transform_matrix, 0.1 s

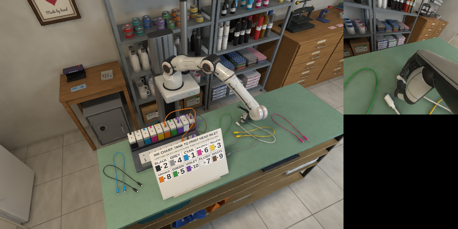R 511 377 849, -25 -17 -95, -57 82 0, 2, tips 24 50 154, 25 85 157, 9 61 106, -14 57 94, -30 55 85. Base. Camera 1251 -398 1960, -66 20 -73, 36 93 -7
matrix: -0.781 -0.575 -0.245 0.511 -0.548 0.818 -0.175 0.377 0.301 -0.002 -0.954 0.849; gripper: 0.002; thumb: 0.024 0.050 0.154; index: 0.025 0.085 0.157; middle: 0.009 0.061 0.106; ring: -0.014 0.057 0.094; little: -0.030 0.055 0.085
base: 0.000 0.000 0.000

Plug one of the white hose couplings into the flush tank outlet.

matrix: -0.781 -0.575 -0.245 0.511 -0.548 0.818 -0.174 0.377 0.301 -0.002 -0.954 0.849; gripper: 0.000; thumb: 0.024 0.049 0.154; index: 0.025 0.081 0.157; ring: -0.014 0.057 0.093; little: -0.030 0.056 0.085
